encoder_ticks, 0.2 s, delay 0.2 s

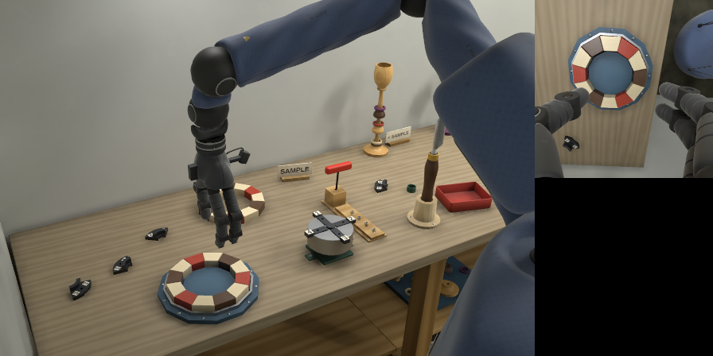R joints 127 33 -123 110 -69 24 4, 725 -176 1024, -1 0 -100, -93 36 1, 89, tips 0 -57 177, 15 55 178, -15 55 178. Torso joints 621. Base. Camera -27 530 1717, 57 -66 -49, -76 -65 0
3489,2420,648,3301,1263,2327,2098,89,0,-57,177,15,55,178,-15,55,178,621,0,0,2048

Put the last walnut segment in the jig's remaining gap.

3489,2420,645,3293,1261,2326,2089,90,0,-57,177,15,56,178,-15,56,178,621,0,0,2048
